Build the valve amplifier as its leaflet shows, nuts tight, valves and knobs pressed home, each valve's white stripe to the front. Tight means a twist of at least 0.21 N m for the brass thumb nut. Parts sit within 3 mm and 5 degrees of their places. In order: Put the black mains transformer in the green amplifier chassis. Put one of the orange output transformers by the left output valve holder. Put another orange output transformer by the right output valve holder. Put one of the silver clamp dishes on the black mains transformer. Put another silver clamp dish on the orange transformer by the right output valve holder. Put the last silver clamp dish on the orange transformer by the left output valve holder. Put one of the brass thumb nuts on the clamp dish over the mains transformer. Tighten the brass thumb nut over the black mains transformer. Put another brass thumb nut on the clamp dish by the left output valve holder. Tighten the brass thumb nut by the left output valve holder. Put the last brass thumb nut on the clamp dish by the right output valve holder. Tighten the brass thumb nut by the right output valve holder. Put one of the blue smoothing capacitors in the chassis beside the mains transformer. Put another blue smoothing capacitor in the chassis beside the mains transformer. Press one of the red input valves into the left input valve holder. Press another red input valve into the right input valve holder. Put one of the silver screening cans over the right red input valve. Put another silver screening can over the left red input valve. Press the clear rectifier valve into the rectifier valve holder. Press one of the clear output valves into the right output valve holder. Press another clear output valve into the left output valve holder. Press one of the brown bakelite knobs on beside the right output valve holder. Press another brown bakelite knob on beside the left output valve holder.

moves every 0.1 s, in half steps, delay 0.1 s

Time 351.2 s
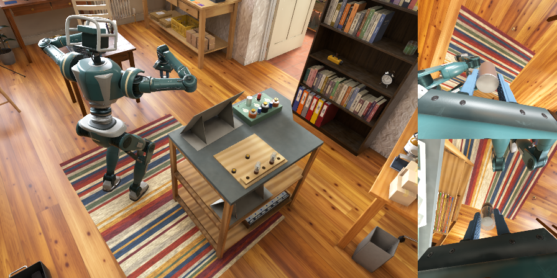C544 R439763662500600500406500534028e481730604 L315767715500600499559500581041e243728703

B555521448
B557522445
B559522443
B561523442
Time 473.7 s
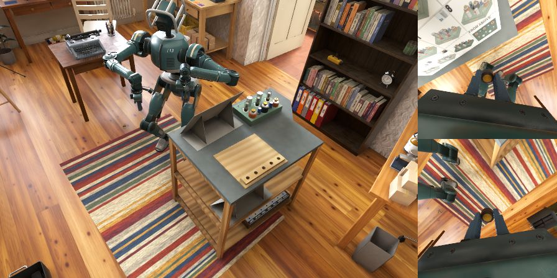C544 R404780603500600500516500401027e355730660 L476769618500600500400500507027e548733628

B435536484
B435536484
B436536484
B436536483
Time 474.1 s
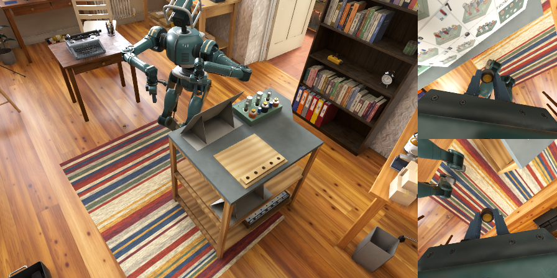C544 R424780625500600500512500401027e378730684 L497769636500600500401500512027e569733643

B437535484
B437535484
B439534485
B441533485
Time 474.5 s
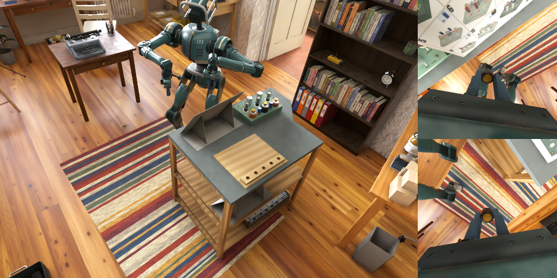C544 R448780648500600500506500400027e408730712 L521769655500600500402500517027e596733659

B443531486
B445530486
B448529487
B451527488
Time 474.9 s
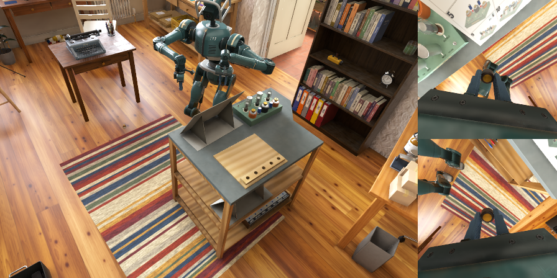C544 R465780663500600500502500400027e424730726 L538769667500600500402500521027e611733667

B454525489
B458523489
B462521490
B465519492
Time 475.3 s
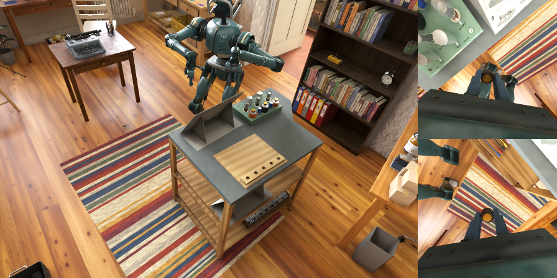C544 R482780676500600500499500400027e443730741 L555769678500600500403500525027e628733676

B469517493
B474514493
B479512494
B483509496
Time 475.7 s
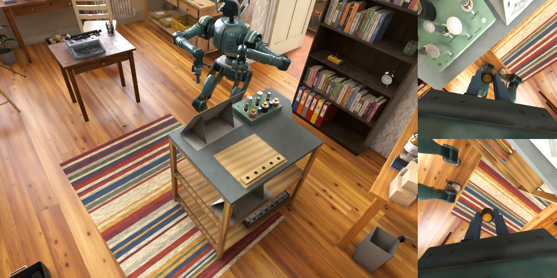C544 R493779685500600500496500400027e456730750 L567769685500600500404500527027e639733681

B487507497
B492504498
hold
hold
